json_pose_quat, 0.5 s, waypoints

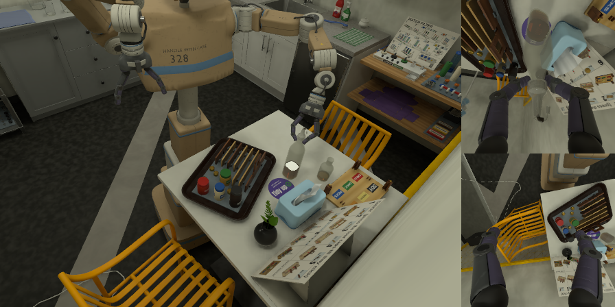R 337 -278 1406, 0 0 -100, 0 100 0, 126, tips 0 -74 146, 0 74 147. L 560 249 1204, 29 -44 -85, 82 57 -1, 19, tips 0 17 145, 0 -19 146. Base. Camera 1127 -416 1947, -59 37 -72, 47 88 6
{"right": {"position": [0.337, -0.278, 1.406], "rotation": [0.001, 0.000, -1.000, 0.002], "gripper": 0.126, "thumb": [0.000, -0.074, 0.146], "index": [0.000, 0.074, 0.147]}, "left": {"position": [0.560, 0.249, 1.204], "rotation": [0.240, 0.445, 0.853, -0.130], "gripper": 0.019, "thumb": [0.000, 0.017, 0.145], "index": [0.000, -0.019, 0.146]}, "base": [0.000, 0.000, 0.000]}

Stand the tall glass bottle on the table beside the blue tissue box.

{"right": {"position": [0.337, -0.279, 1.406], "rotation": [0.000, 0.000, -1.000, 0.001]}, "left": {"position": [0.604, 0.166, 1.195], "rotation": [0.249, 0.411, 0.869, -0.119], "gripper": 0.004, "thumb": [0.000, 0.000, 0.138], "index": [0.000, 0.007, 0.134]}}
